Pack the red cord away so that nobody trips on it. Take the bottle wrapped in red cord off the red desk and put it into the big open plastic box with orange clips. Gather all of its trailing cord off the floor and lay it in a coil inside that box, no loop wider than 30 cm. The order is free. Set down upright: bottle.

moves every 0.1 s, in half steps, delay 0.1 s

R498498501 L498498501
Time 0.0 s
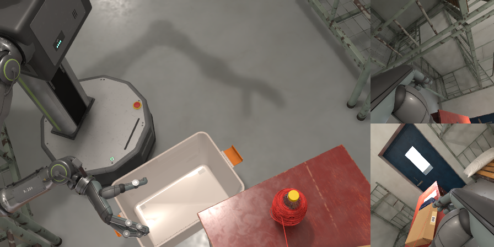C563 R445806341598520507505506400114t518487647i525624648m505625649r485625645l467623622e313825350 L520820545529500404407476471114t518513647i525376648m505376649r485375645l467377622e424852642

R513500501t500503501i500496501m500496500r500496500l500497501 L495500487501506497500t500497501i500504501m500504500r500504500l500503501
R537504501503500503500t500507501i500493501m500493500r500493500l500495503 L490502463502514493500t500493501i500507501m500507500r500507500l500505503
R568508500504500505500t500510501i500491500m500490500r500491500l500493503 L488508434505522490500t500490501i500509500m500510500r500510500l500507503
R594512499505498509500t500510500i500491500m500490500r500490500l500494503 L485512409507530485500t500490500i500509500m500510500r500510500l500506503
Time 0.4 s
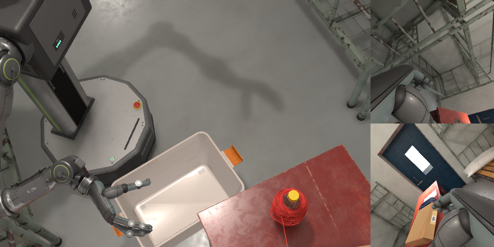C563 R448806341598520507505507400108t518493648i525617650m505619649r485619645l467619624e316828351 L518820541525500403406478475107t518507648i525383650m505381649r485381645l467381624e425854640

R609514500506498511500t500510500i500491500m500490500r500490500l500495502 L482512396506536483500t500490500i500509500m500510500r500510500l500505502
R617514503506498511500t500510500i500490500m500490500r500490500l501495502 L477512389507540480500t500490500i500510500m500510500r500510500l501505502
R619514504504498511500t500510500i500490500m500489500r500490500l501493503 L477512389507542480500t500490500i500510500m500511500r500510500l501507503
R622514506502498512500t500511500i500490500m500489500r500489500l500491503 L477512389507542478500t499500500i500499500m500501500r500505500l500508503
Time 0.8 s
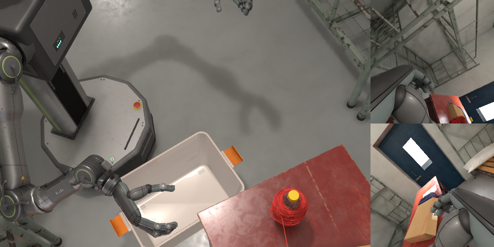C563 R466809340596525509506510401081t518506648i525604649m505605649r485606645l467611628e338840357 L515823524506502400401488494081t518494648i525396649m505395649r485394645l467389628e428863625

R622514506503498514500t500510500i500491500m500494500r500490500l500490502 L481516392505542479500t500491500i500503500m500502500r500505500l500509502
R622514507502498516500t500502500i500496500m500495500r500495500l500495500 L483518393505542479500t500500499i500502500m500502500r500502500l500502500
R622512507500498517500t500502500i500497500m500496500r500497500l500497500 L487520396505542479500t500498500m500505500r500503500l500502500
R623512509496496518500m500499500l500496500 L489522397502542478500t500501500m500501500l500502500
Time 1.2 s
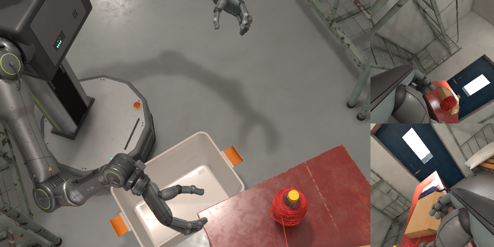C563 R486813341594533511507513401063t518515648i525595649m505596649r485595645l467601630e363844366 L511827506483506402402499517072t518489648i525399649m505399649r485400645l467397630e434869607

R622512512494496519500t500511499i500493499m500498499 L492524400502542476500t501486500i500506500m500502500
R622512516489494523500t500501500i500499500m500499500l500499500 L493526402502540476500t500499500i500501500m500502500l500500499
R617510522486492526500t500504500i500498500m500497500l500499500 L495526408500540477500t500499500i500501500m500501500l500500499
R609508529483490528500t500497500i500503500m500500501 L497528412500538477500t499504500m500501500
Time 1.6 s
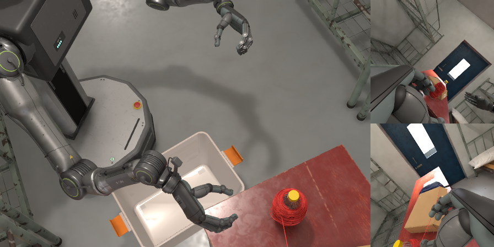C563 R507816342589544513509510401055t518520648i525591649m505594649r485594645l467597630e385841375 L509831489461510408409512540064t518484648i525402650m505402649r485401645l467399630e440870589

R599508531482490526500t500498500 L498528420499534479500i500501500
R589508531482490522500m500501500 L499526428499530481500t500501500l500500501
R576508525485492516500 L498522439498526484500
R563506521490496512500 L499516447499524485500
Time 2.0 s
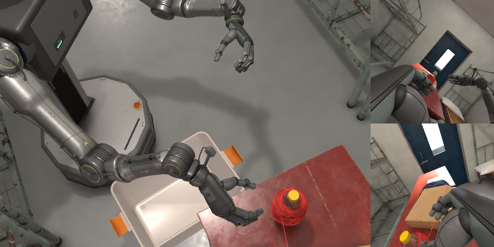C563 R523818347581557514515503401057t518519648i525593649m505594649r485594645l467596630e402832384 L509836476445514418421522557066t518486648i525402650m505402649r485401645l467399630e446866574

R544504515 L499512462498516488500
R524500508497500503500
L497502493
hold
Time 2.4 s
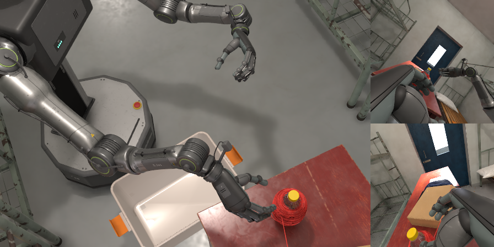C563 R531819349578562514517500401057t518518648i525593649m505594649r485594645l467596630e410827389 L509839470439517423427527563066t518486648i525402650m505402649r485401645l467399630e450863566

hold
hold
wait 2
R496496501 L497496503
hold
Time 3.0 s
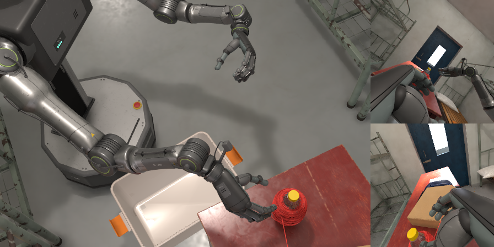C563 R531819349578562513517500401057t518518648i525593649m505594649r485594645l467596630e410827390 L508839470439517422427528563066t518486648i525402650m505402649r485401645l467399630e450863566

hold
R496496501
L499498503500502500500
hold
hold
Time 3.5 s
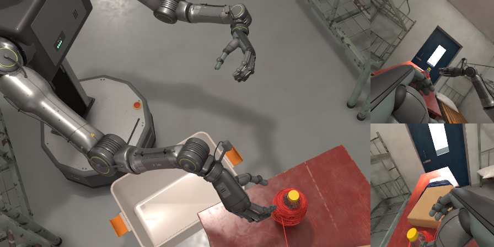C563 R531819349578561513517500401057t518518648i525593649m505594649r485594645l467596630e410827389 L508839470439517423428527563066t518486648i525402650m505402649r485401645l467399630e450863566

hold
hold
Re507498502 L498496501e505502496
Le507506497
Re509504501 Le507510497
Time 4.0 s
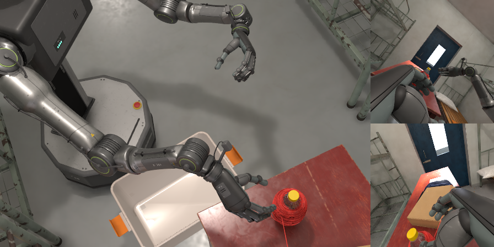C563 R531819349578562513517500401057t518518648i525593649m505594649r485594645l467596630e410827389 L508838470439517423428527564066t518486648i525402650m505402649r485401645l467399630e451862566

R498494501e511504500 Le510514498
Re511506500 Le510518498
Re513508500 Le513522500
Re513510500 Le515524499
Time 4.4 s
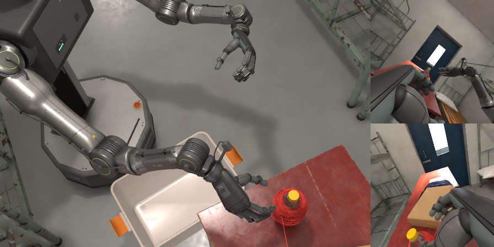C563 R531819349578562513517500401057t518518648i525593649m505594649r485594645l467596630e411828389 L508838470439517423428527564066t518486648i525402650m505402649r485401645l467399630e452865566

R497496503e515512499 Le516526498
Re515514499 Le517528500
Re515514499 L496494501500500500500e519530499
Re515514499 Le521530499
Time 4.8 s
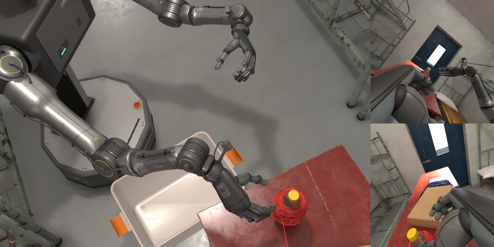C563 R531819349578561513517500401057t518518648i525593649m505594649r485594645l467596630e412831388 L508838470439517423428527564066t518486648i525402650m505402649r485401645l467399630e454870566

Re515514499 Le521532499
Re516514498 Le521532499
Re515514501 Le523532498
Re515514501 Le523530498
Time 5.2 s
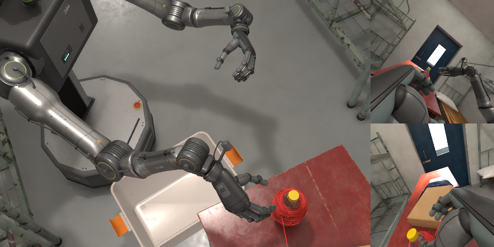C563 R531819349578562513517500401057t518518648i525593649m505594649r485594645l467596630e414834387 L508838470439517423428527564066t518486648i525402650m505402649r485401645l467399630e457875566

Re515512501 Le523530498
Re515512501 Le522530496
Re515512501 L498498501e522528496
Re514512503 Le522528496
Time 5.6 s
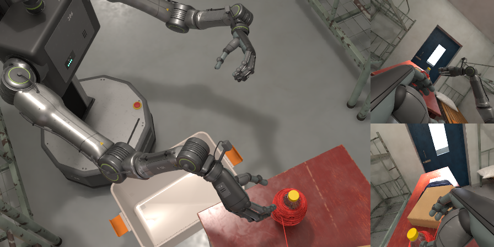C563 R531819349578562513517500401057t518518648i525593649m505594649r485594645l467596630e416837387 L508838470439517423428527564066t518486648i525402650m505402649r485401645l467399630e460881567

Re514510503 Le522526496
Re514510503 Le522526496
Re513510506 Le522526496
Re513508506 Le520522497
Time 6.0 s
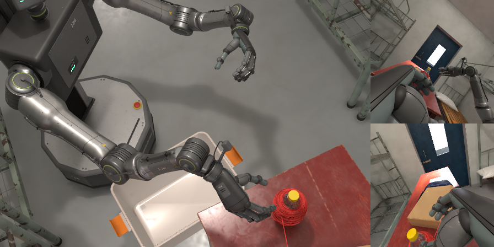C563 R531819349578562513517500401057t518518648i525593649m505594649r485594645l467596630e418839386 L508838470439517423428527564066t518486648i525402650m505402649r485401645l467399630e464886566

Re510506505 Le516518496
R496498501e508504505 Le514516497
Re508504505 Le511512496
hold
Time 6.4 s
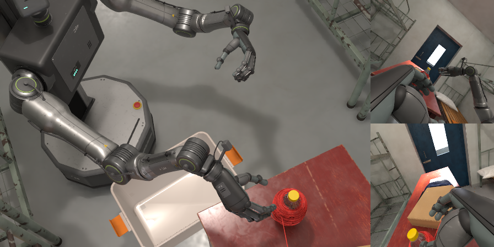C563 R531819349578561513517500401057t518518648i525593649m505594649r485594645l467596630e419840387 L508838470439517423428527564066t518486648i525402650m505402649r485401645l467399630e467889566

Re506502504 L499500503e507508497
R498498501
hold
hold
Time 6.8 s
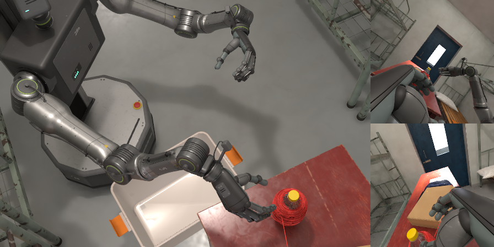C563 R531819349578562513517500401057t518518648i525593649m505594649r485594645l467596630e420841387 L508838470439517423428527564066t518486648i525402650m505402649r485401645l467399630e468891566

hold
R519512506t500501500i500499500m500499500r500499500
R541526508t500504500i500496500m500495500r500495500l500497500
R561540514t500501500i500499500m500499500l500496500 L498500501
R568544515t500508499i500497500m500498500l500496500
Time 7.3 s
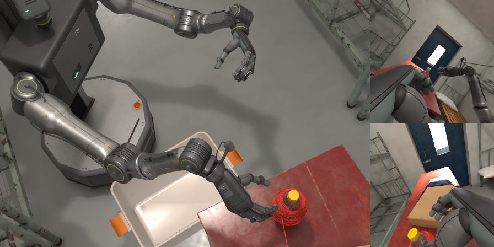C563 R533821349578562513517500401055t518520648i525592649m505592649r485592645l467595630e421840388 L508838470439517423428527564066t518486648i525402650m505402649r485401645l467399630e468891566

R566542516t500501500i500499500m500498500l500501500
R559536514t500503500i500498500m500498500l500499500
R547528512t501509498i500494499m500496499
R536524510t500499500i500499500m500499500
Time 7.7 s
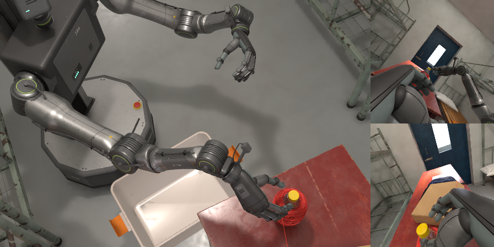C563 R545828351578562514517501401048t518524648i525590649m505589649r485589645l467593630e426836395 L508838470439517423428527564066t518486648i525402650m505402649r485401645l467399630e468891566

R522514509
R510506505
Rm500501500
hold
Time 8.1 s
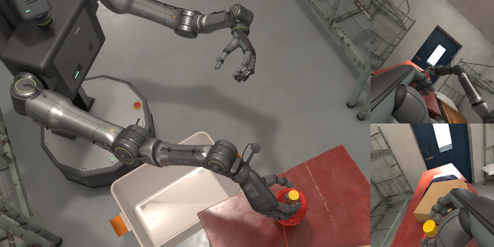C563 R550831352578562514517500401047t518523648i525589649m505588649r485589645l467592630e428831399 L508838470439517423428527564066t518486648i525402650m505402649r485401645l467399630e468891566

hold
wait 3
R493498503
hold
hold
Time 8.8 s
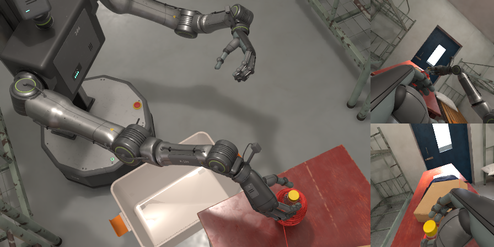C563 R550831352578561513517500401048t518523648i525589649m505589649r485589645l467592630e428831399 L508838470439517423428527564066t518486648i525402650m505402649r485401645l467399630e468891566

R494498502
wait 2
Rt500502500i500499500m500498500r500498500
Rt500505500i500496500m500495500r500495500l500496500
Ri500496500r500495500
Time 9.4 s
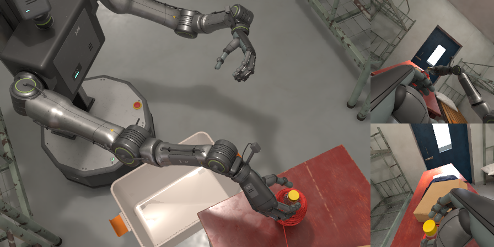C563 R550831352578562513517500401048t518523648i525588649m505588649r485589645l467592630e428831399 L508838470439517423428527564066t518486648i525402650m505402649r485401645l467399630e468891566

Rt500504500i500496500m500495500r500495500l500496500
Rt500504500i500496500m500495500r500495500l500496500
Rt500504500i500496500m500495500r500495500l500496500
Rt500504500i500496500m500495500r500495500l500495500
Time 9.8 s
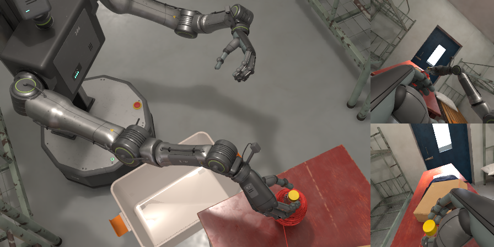C563 R550831352578562513517500401036t518529648i525583649m505581649r485582645l467586630e428831399 L508838470439517423428527564066t518486648i525402650m505402649r485401645l467399630e468891566

Rt500504500i500496500m500495500r500495500l500495500
Rt500504500i500496500m500495500r500495500l500495500
Rt500499500i500496500m500499500r500495500l500494500
Rt500505498i500498499m500498499l500494500
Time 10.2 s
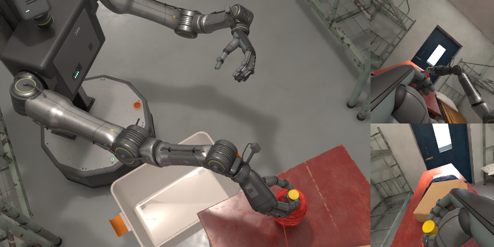C563 R550831352578562513517500401027t518532648i525578649m505576649r485575645l467580630e428831399 L508838470439517423428527564066t518486648i525402650m505402649r485401645l467399630e468891566

Rt501519495i500493498m500495498
Rt503530490i500487496m500492497
Rt503532488i499484495m500491496r500495498
Rt503531489i499482495m501489496
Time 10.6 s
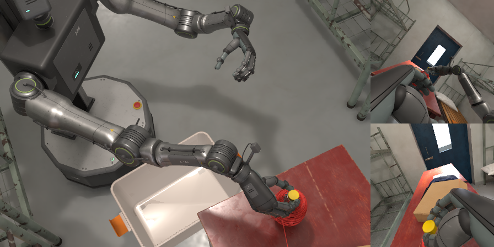C563 R550831352578562513517500401024t518535647i525578649m505576649r485573645l467574630e428831399 L508839470439517423428527564066t518486648i525402650m505402649r485401645l467399630e468891566

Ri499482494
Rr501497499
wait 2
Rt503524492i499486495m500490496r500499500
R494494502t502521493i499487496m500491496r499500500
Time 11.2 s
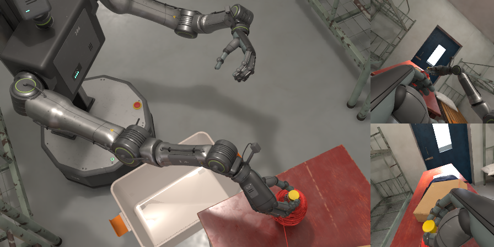C563 R550831352578562513517500401023t518536647i525578649m505576649r486570644l467574630e428831399 L508839470439517423428527564066t518486648i525402650m505402649r485401645l467399630e468891566

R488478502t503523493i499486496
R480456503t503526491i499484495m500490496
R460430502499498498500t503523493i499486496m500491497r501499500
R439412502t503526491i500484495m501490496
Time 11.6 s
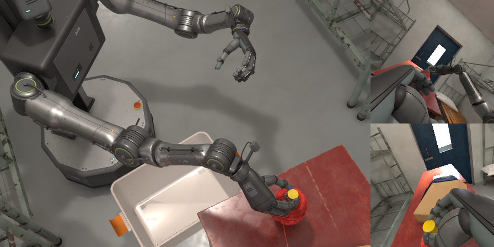C563 R549828352578562513517500401023t518536648i525578649m504576649r485570644l467574630e428831399 L508839470439517423428527564066t518486648i525402650m505402649r485401645l467399630e468891566

R413410503500496500500t503529490i500483495m501489496r500498500
R397418505500492500500t503530488i499482494
R382428506500490500500t504530489r500498500
R374440507500490500500m501488495r500499500
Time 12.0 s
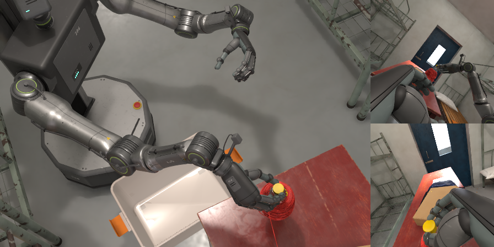C563 R535814353578561515519500402023t518536647i525578649m504576650r485568644l467574630e424834392 L508838470439517423428527564066t518486648i525402650m505402649r485401645l467399630e468891566

R367448509501488502500i500481494r500501500
R364454513501488502500
R363458515501486502500
R362464520501486502500r500498500
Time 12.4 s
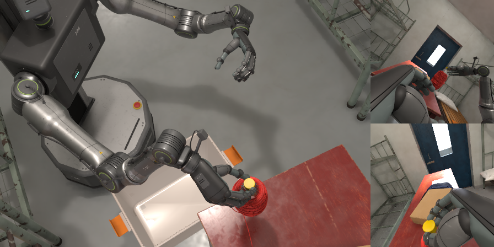C563 R514806354577561518524500403023t518536647i526578649m505576650r485569644l467574630e415841380 L508839470439517423428527564066t518486648i525402650m505402649r485401645l467399630e468891566

R362466526501484502500
R363468532501482502500
R365468540501480502500r500501500
R368468547501480502500
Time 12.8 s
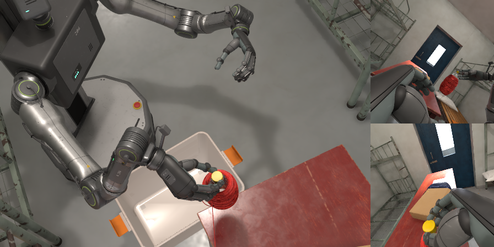C563 R492801359575561524531500405023t518536648i526578649m505576650r485568644l467574630e402843368 L508838470439517423428527564066t518486648i525402650m505402649r485401645l467399630e468891566

R374466558501476502500
R383464570501474502500
R394460582501470502500r500499500
R407458595501466502500
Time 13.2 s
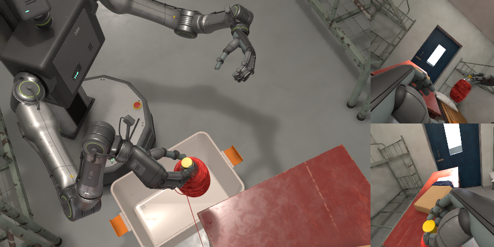C563 R472796368572561533542500409023t518536648i526578649m505576650r485569644l467574630e387839357 L508838470439517423428527564066t518486648i525402650m505402649r485401645l467399630e468891566

R424454605501462502500
R440450614500458500500
R460446620500458500500
R474444625500456500500
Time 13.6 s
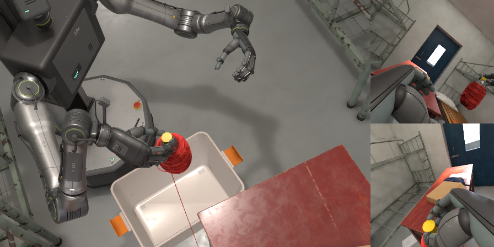C563 R460789386564561547560500420023t518536648i526578649m505576650r485569644l467574630e380832353 L508838470439517423428527564066t518486648i525402650m505402649r485401645l467399630e468891566

R490444628501456502500
R504444631500456500500
R515444631500458500500
R523446630500460500500
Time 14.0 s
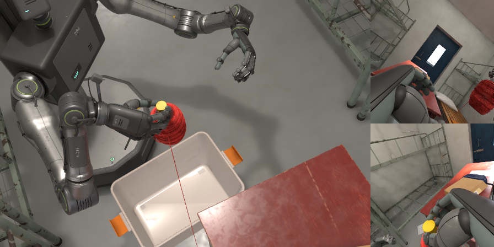C563 R459781407550562561577500436023t518536648i526578649m505576650r485569644l467574630e389825358 L508839470439517423428527564066t518486648i525402650m505402649r485401645l467399630e468891566

R531446629500462500500
R540448628500464500500
R545450626500466500500
R551454624501468497500
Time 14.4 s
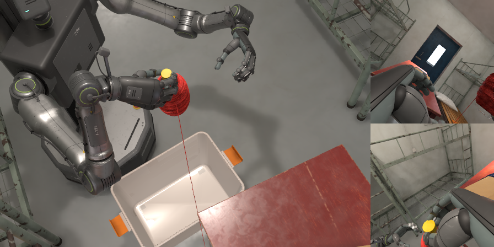C563 R464773428536562570589500454023t518536648i526578649m505576650r485569644l467574630e406819371 L508839470439517423428527564066t518486648i525402650m505402649r485401645l467399630e468891566

R554456621501470497500
R556458616501472497500
R553462606502476499500
R550466594500478500500
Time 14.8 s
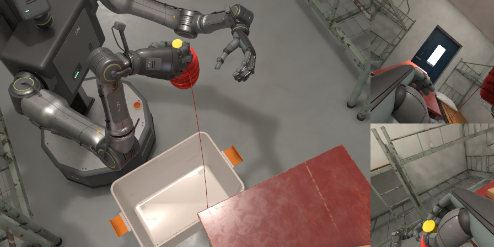C563 R473766448523562575596500471023t518536648i526578649m505576650r485569644l467574630e420814389 L508839470439517423428527564066t518486648i525402650m505402649r485401645l467399630e468891566

R542472578500482500500
R537478563501486497500
R523484543501492497500
hold
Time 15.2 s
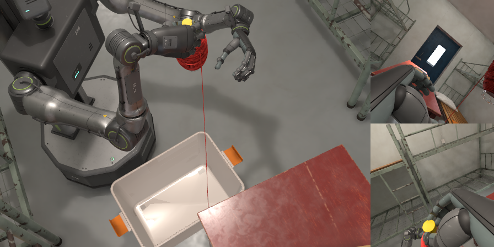C563 R480762461514562577598500481023t518536648i526578649m505576650r485569644l467574630e428810403 L508839471439517423428527564066t518486648i525402650m505402649r485401645l467399630e468891566

hold
hold
R497496499
hold
